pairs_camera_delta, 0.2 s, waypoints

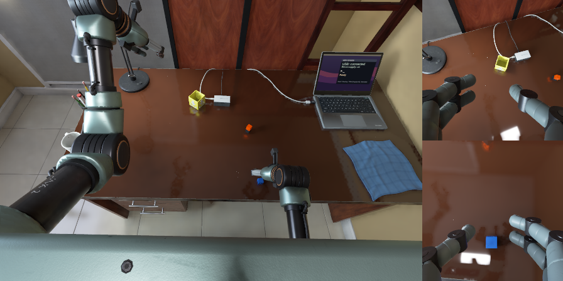R 206 115 776, -5 6 100, 100 -8 6, 43, tips 0 -31 146, 12 29 147, -12 29 147. L -189 -282 639, 21 0 98, 92 33 -20, 43, tips 0 30 145, 12 -29 147, -12 -30 147. Camera 1555, 0 -51 -86

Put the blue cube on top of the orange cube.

R: position x=+2 y=+21 z=+1 rotation rx=+0.0 ry=+1.7 rz=+1.9 grip=+1 thumb thumb_x=+0 thumb_y=+0 thumb_z=+0 index index_x=+0 index_y=+0 index_z=+0 middle middle_x=+0 middle_y=+0 middle_z=+0 | L: position x=+0 y=+0 z=+0 grip=+1 thumb thumb_x=+0 thumb_y=+0 thumb_z=+1 index index_x=+0 index_y=+0 index_z=+0 middle middle_x=+0 middle_y=+0 middle_z=+0
